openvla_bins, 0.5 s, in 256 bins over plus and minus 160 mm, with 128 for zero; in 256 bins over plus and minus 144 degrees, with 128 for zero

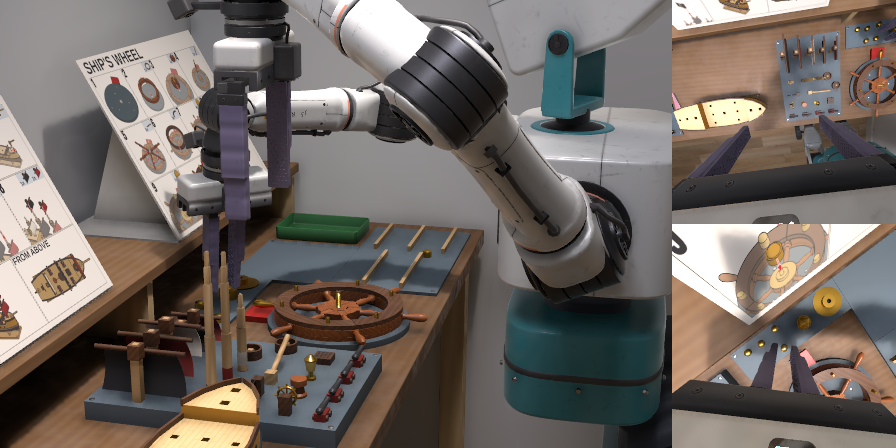R -167 83 1654, -6 93 37, 87 -14 47, 24. L -82 -35 1199, 1 96 28, 26 -27 93, 128. Base. Camera 584, -1 -96 -27

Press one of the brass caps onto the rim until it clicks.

129 148 134 128 128 128 47 128 128 128 128 128 128 255 128 128 128
